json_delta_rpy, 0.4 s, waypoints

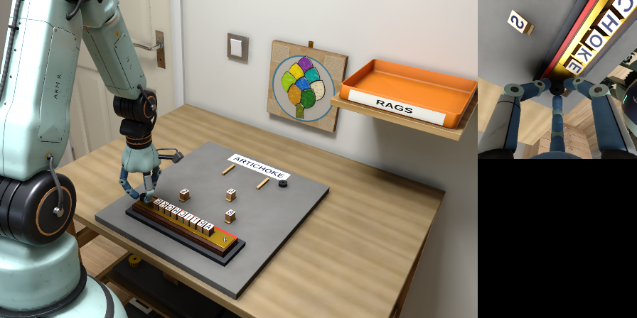R 319 -36 73, 0 0 -100, -95 31 0, 25, tips 0 -20 146, 17 10 146, -18 11 146. Base. Camera -491 -450 739, 83 18 -53, 23 -97 4

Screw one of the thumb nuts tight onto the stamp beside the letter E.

{"arm": {"position": {"x": 0.1, "y": 0.0, "z": 0.2}, "rotation": {"roll": 0.0, "pitch": 0.0, "yaw": -0.3}, "grip": 0.04, "thumb": {"thumb_x": 0.0, "thumb_y": 11.3, "thumb_z": -4.9}, "index": {"index_x": -13.4, "index_y": -7.8, "index_z": -6.7}, "middle": {"middle_x": 12.7, "middle_y": -7.3, "middle_z": -6.7}}, "base": {"forward": -0.1, "left": 0.0, "turn_left": 0.0}}
